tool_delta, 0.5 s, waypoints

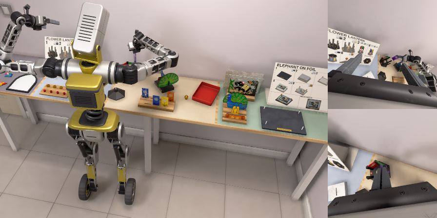R -174 1129 1788, -21 83 51, 93 0 37, 2. L -657 847 1613, 51 51 69, 85 -40 -34, 110. Base. Camera 1376, 2 69 73, 100 -3 0

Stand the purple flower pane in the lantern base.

R504503520493500510498 L500500501500500500500 B500500500
